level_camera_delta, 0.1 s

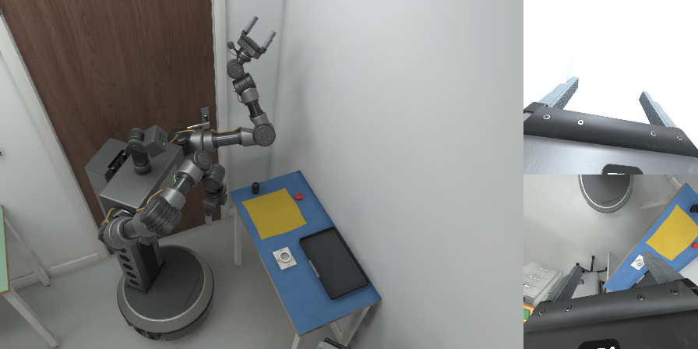R -114 1374 961, 0 100 0, 35 0 94, 110. L 53 958 1590, 54 -76 36, 60 5 -80, 110. Base. Camera 2597, 4 77 64, 100 -5 0

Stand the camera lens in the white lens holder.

R500500500 L576536405543480540500
